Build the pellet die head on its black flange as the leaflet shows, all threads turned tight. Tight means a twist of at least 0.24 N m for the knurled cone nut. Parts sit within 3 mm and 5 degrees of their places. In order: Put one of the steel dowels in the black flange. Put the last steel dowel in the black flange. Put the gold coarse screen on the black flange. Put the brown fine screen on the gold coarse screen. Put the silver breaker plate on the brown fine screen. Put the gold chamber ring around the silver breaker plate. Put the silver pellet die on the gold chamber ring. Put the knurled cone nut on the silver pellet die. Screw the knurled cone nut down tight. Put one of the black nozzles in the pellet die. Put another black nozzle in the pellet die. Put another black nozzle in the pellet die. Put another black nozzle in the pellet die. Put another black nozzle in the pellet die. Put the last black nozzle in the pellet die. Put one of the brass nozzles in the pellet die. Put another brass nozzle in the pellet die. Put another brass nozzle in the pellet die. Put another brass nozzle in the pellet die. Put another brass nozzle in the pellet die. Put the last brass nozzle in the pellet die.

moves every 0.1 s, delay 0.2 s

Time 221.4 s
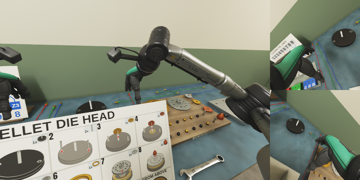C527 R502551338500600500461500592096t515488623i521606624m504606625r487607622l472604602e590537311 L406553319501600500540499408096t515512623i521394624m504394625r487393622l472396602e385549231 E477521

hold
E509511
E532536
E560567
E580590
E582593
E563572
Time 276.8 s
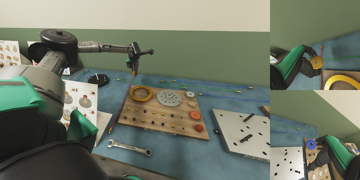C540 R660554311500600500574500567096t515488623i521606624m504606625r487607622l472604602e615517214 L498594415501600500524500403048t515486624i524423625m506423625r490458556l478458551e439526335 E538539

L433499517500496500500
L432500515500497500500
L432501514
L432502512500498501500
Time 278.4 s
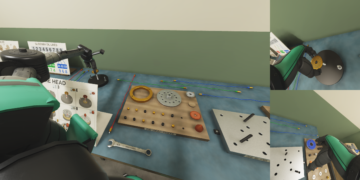C540 R660554311500600500574500567096t515488623i521606624m504606625r487607622l472604602e615517214 L417599430500600500537500407048t515486624i524423625m506423625r490458556l478458551e416535324 E538539

L502500505498499501500
L502505504
L500509502
L499512500
L499512499
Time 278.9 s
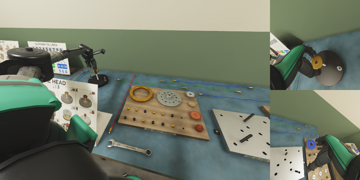C540 R660554311500600500574500567096t515488623i521606624m504606625r487607622l472604602e615517214 L418599432499600498537499407048t515486624i524423625m506423625r490458556l478458551e419535326 E538539

L500508499
hold
hold
hold
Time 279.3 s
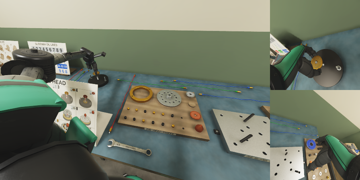C540 R660554311500600500574500567096t515488623i521606624m504606625r487607622l472604602e615517214 L417604432499600498537499407048t515486624i524423625m506423625r490458556l478458551e420536327 E538539

L500510500e505498503
L500520500e508503505
L500525500
L500526499
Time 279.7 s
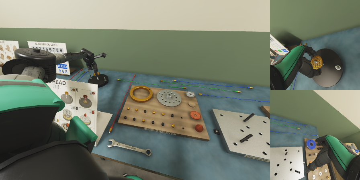C540 R660554311500600500574500567096t515488623i521606624m504606625r487607622l472604602e615517214 L418605432499600498537499407048t515486624i524423625m506423625r490458556l478458551e420536327 E538539

L500522500
L500516500
L500508499
hold
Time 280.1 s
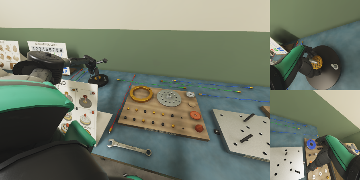C540 R660554311500600500574500567096t515488623i521606624m504606625r487607622l472604602e615517214 L418616432499600499538499407048t515486624i524423625m506423625r490458556l478458551e424540329 E538539

hold
hold
Lt502488499i499505500m500506498r500499500
Lt501496500i500502500m500502500
Lt500501500i500499500m500499500r500501500
